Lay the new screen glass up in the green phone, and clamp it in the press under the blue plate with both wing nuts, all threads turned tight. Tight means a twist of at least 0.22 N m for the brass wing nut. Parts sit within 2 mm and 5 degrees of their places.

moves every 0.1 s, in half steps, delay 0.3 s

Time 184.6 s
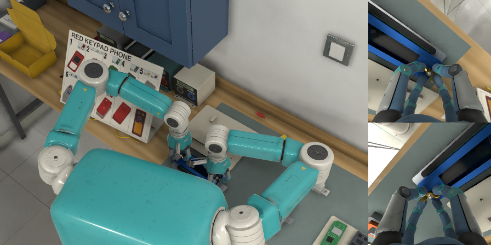C551 R515844469500600500566500575019t500484623i517500624m500516623r484500623e582789446 L484843494500600499418500442019t500516623i518500624m500484623r482500624e418769518

R499488498500404500500i498500500r503500500 L499488498501404502500i495500499
R499496498500392500500t500501500 L499496498500390500500r502500500
R499498498499390498500 L499498498500388500500
R500498500499388498500 L499498498500388500500
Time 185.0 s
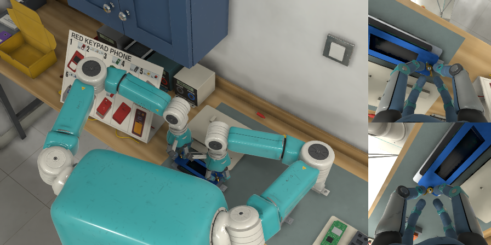C551 R515839469500600500565499576021t500483623i518500623m500518623r481500623e583787446 L484839494500600500419500442021t500517623i520500624m500483623r482500623e418766518

R498498501500388500500 L499498498500390500500e501488498
R499498498500388500500 L500498500500390500500
R499498498499388498500 L499496498500388500500
R499498498499388498500 L499496498500388500500e503488497
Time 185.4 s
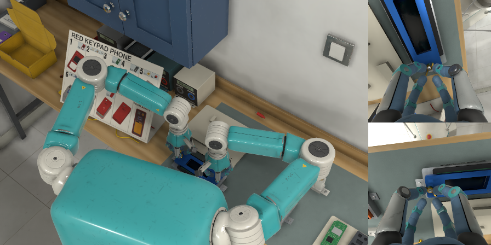C551 R515839469500600500488500599019t500484623i517500623m500516623r483500623e583785446 L484839494500600500488500401019t500516623i517500623m500484623r484500623e418764517

R498496499500388500500 L498498499500388500500
R499496498500390500500 L499498498502388499500
R499498498499390498500 L499498498500388500500e503484495
R500498500499388498500 L500496500500388500500
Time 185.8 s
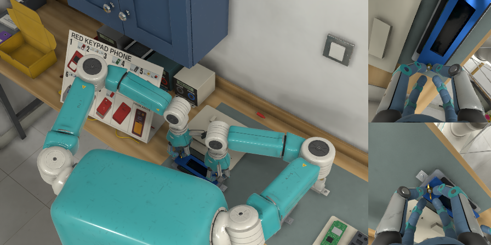C551 R515839469500600500418500558019t500484623i517500623m500516623r483500623e583784446 L484838494500600500566500425019t500516623i517500623m500484623r484500623e419762517

R499498498500388500500 L500496500500388500500
R499496498500388500500 L499496498500390500500
R499498498499388498500 L499498498500390500500
R499498498499388498500 L499498498500388500500e508480492
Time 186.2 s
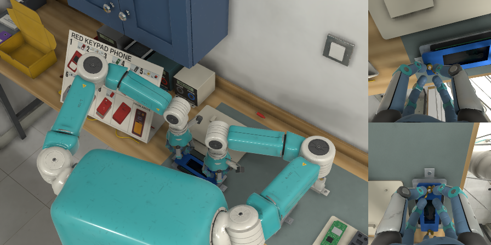C551 R515839469500600500402500478019t500484623i517500623m500516623r483500623e583783446 L484839494500600500600500499019t500516623i517500623m500484623r484500623e420759515

R499496498500388500500 L499498498500388500500
R499496498500390500500 L499496498500390500500
R499498498500388500500 L499496498500388500500
R498498501500388500500 L499496498500388500500
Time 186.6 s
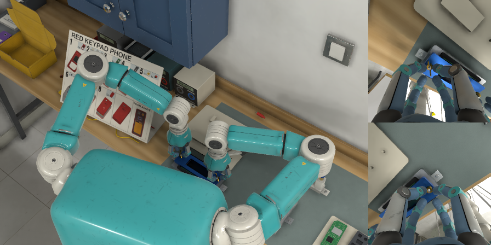C551 R515839469501600499451500413019t500484623i517500623m500516623r483500623e582782446 L484839494500600500568500573019t500516623i517500623m500484623r484500623e421755514

R499496498500388500500 L499498498500388500500
R499496498500388500500 L499498498500388500500e511476487
R499498498502396499500 L499498498500396500500
R499498498502436499500 L499496498500436500500
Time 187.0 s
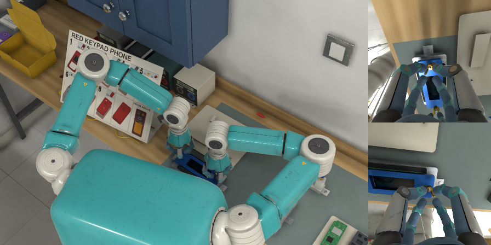C551 R515839469500600500532500405019t500484623i517500623m500516623r483500623e583781446 L484838494500600500492500600019t500516623i517500623m500484623r484500623e422752513

R500498500500476500500 L499496498500478500500
L498498501500496500500
R499498498
hold
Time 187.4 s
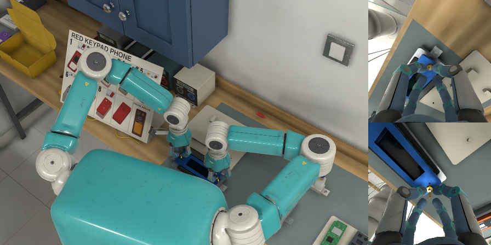C551 R515839469500600500585500447019t500484623i517500623m500516623r483500623e583781446 L484839494500600500430500571019t500516623i517500623m500484623r484500623e424747510

L499496498
R499508498500510500500 L499506498500510500500
R499524498500526500500 L499524498500526500500
R499528498500552500500 L499528498500552500500
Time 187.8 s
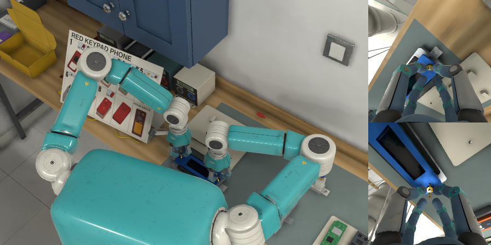C551 R515839469500600500586500449019t500484623i517500623m500516623r483500623e583781446 L484839494500600500429500570019t500516623i517500623m500484623r484500623e424747510

R500514500500584500500 L499514498500584500500
R499500498500604500500e498504501 L499502498500604500500
R498496499502610499500 L499498498500610500500
R500498500502610499500 L499498498500610500500
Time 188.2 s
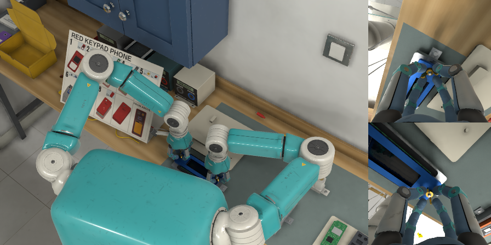C551 R515844469500600500568500426019t500484623i517500623m500516623r483500623e583784446 L484843494500600500452500588019t500516623i517500623m500484623r484500623e424751512

R500498500500612500500 L499498498502610499500
R499496498501612502500 L499498498502612499500t500499499e495512505
R499496498501612502500m500499500 L499498498500612500500
R501498498500612500500 L499498498500612500500
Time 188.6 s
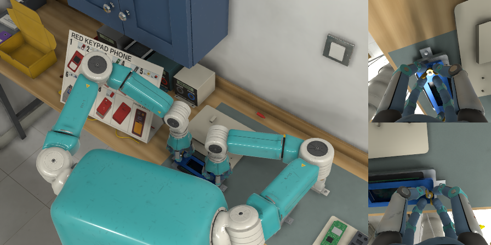C551 R515844469500600500493500400020t500484623i517500623m500517623r483500623e582785446 L484843494500600500531500595019t500517624i517500623m500484623r484500623e423756514

R499498498500612500500 L499498498500612500500
R501496498500612500500 L499498498500612500500
R501496498500612500500 L499498498500612500500e497508503
R499498498500612500500e500504500 L499496498500612500500
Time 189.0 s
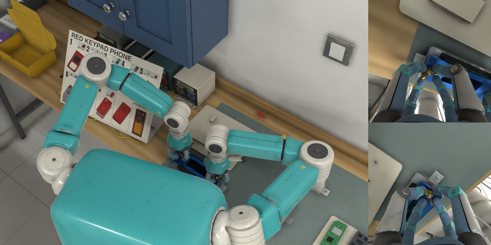C551 R515844469500600500421500439020t500484623i517500623m500517623r483500623e582788446 L484843494500600500591500540019t500517623i517500623m500484623r484500623e422759515

R499498496500612500500 L499496498500612500500t500499500
R499496496501612502500 L499498498500612500500m500500499
R499498498501612502500 L499498498500612500500
R499498498500612500500 L499498496500612500500
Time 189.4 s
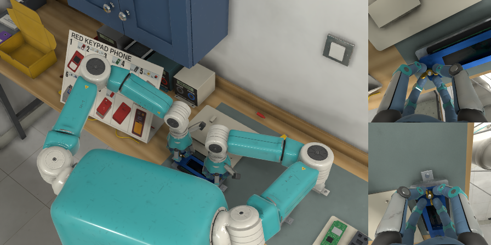C551 R515844469500600500402500518020t500484623i517500623m500517623r483500623e582790446 L484843494500600500591500459019t500516623i517500623m500484623r484500623e421761516

R498496499500612500500 L498498499500612500500e495508504
R499498498500612500500 L498496499500612500500
R499498498500612500500 L499496498500612500500m500501500
R499498498500612500500m500498499 L499498498500612500500
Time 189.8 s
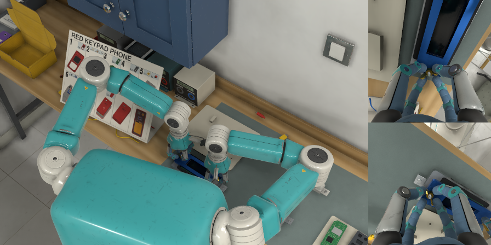C551 R515844469500600500448500585020t500484623i517500623m500517623r483500623e582792445 L484843494500600500531500405019t500516623i517500623m500483623r484500623e420764517

R499496498502612499500 L498498499500610500500
R499496498502612499500e498510501 L498498499500610500500e498502501
R499498498501612502500 L499498498500612500500m500501500
R501488498501576502500m500498499 L499486498500578500500
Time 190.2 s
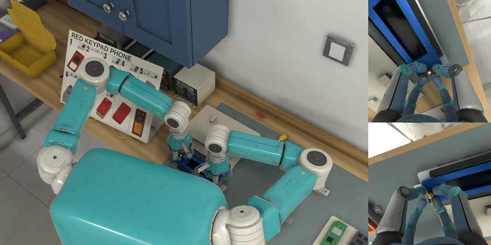C551 R515844469500600500528500596020t500484623i517500623m500517623r483500623e582795445 L484843494500600500450500413019t500516623i517500623m500483623r484500623e419766517

R499470496500516500500 L499470498500518500500t500501500m500502500
R499464496500460500500 L499466498500460500500
R499480498500418500500 L499480498500418500500
R500494500499396498500m500500501 L499494498500396500500m500501500e505484495
